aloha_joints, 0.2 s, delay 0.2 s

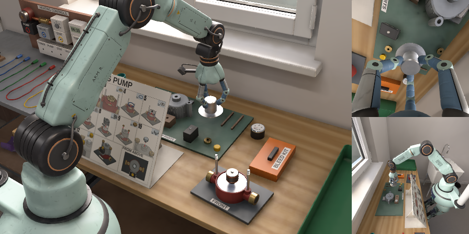R joints 8 37 84 1 51 -3, 556 -75 126, 1 0 -100, 100 -9 1, 37, tips 0 -26 146, 23 13 146, -23 13 146. Torso joints 280. Base. Camera -443 -704 936, 63 50 -59, 57 -82 -7
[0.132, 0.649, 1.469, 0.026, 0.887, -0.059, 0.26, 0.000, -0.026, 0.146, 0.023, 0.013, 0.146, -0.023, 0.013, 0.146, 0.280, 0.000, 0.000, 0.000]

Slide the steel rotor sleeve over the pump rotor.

[0.307, 0.461, 1.735, 0.057, 0.819, -0.255, 0.15, 0.000, -0.010, 0.140, 0.002, 0.001, 0.136, -0.003, 0.002, 0.136, 0.280, 0.000, 0.000, 0.000]
